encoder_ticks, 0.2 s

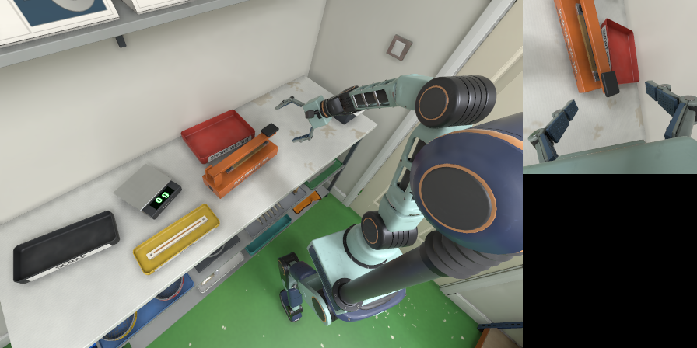R joints 11 13 3 120 66 40 -3, 553 87 195, 47 53 -71, 64 34 69, 138. Torso joints 328. Base. Camera -80 452 873, 52 -23 -82, -32 -95 6
2177,2198,2080,3410,2801,2500,2010,138,328,0,0,2048

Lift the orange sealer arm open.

2175,2219,2085,3405,2822,2481,1995,98,328,0,0,2048
